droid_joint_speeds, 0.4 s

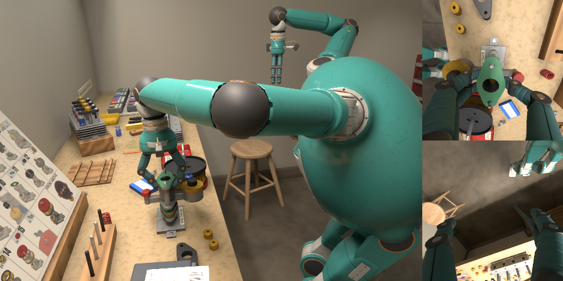R joints 103 135 -53 132 128 -101 -60, 248 -401 1082, 0 0 -100, 0 100 0, 126, tips 0 -75 146, 12 74 147, -12 74 147. L joints 117 91 -89 108 -73 86 65, 464 326 965, -3 -1 -100, 92 39 -3, 30, tips 0 23 144, 12 -23 146, -12 -24 146. Torso joints 416. Base. Camera 125 1020 1374, 27 -89 -37, -96 -26 -6

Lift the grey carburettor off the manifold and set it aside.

[0.00, 0.00, 0.00, 0.00, 0.00, 0.00, 0.00, 0.00, 0.000, 0.000, 0.000, 0.000, 0.000, 0.000, 0.000, 0.000, 0.000, 0.13, 0.01, 0.11, -0.09, 0.10, 0.23, -0.02, 0.88, 0.000, 0.005, 0.001, 0.000, -0.003, 0.001, 0.000, -0.003, 0.000, 0.000, 0.000, 0.000, 0.000]
